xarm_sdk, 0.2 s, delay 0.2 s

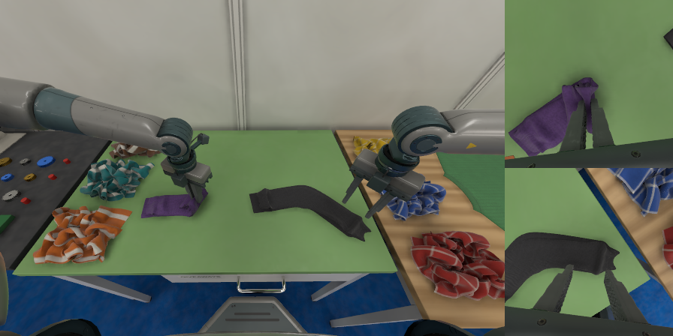R 406 -299 908, 0 0 -100, -70 -72 0, 56. L 476 186 842, 3 4 -100, -36 -93 -4, 9. Base. Head 0 48. Camera 134 -1 1372, 67 0 -75, 0 -100 0
right.set_servo_cartesian([406.0, -298.7, 907.6, -180.0, 0.1, -44.3])
right.set_gripper_position(372)
left.set_servo_cartesian([475.8, 185.6, 842.3, -177.6, -0.6, -21.4])
left.set_gripper_position(62)
base.move(0.0, 0.0, 0.0)
head.move(0.1, 48.0)

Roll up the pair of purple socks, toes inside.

right.set_servo_cartesian([406.0, -298.4, 907.7, -180.0, 0.1, -44.3])
left.set_servo_cartesian([476.1, 205.5, 864.2, -189.4, -0.8, -11.8])
left.set_gripper_position(30)
